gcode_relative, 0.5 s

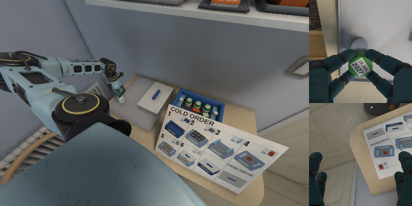R 353 -258 388, 0 0 -100, 0 100 0, 112, tips 19 -66 131, 19 66 131, -19 66 131, -19 -66 131. L 261 575 88, 0 0 -100, 34 -94 0, 14, tips 19 15 130, 19 -15 130, -19 -16 130, -19 15 130. Base. Head 46 53. Camera 104 55 625, 42 43 -80, 72 -70 0

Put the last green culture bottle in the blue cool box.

T2 G91 G1 X6.1 Y-10.9 Z99.0 A0.0 B0.0 C0.0 S0.0
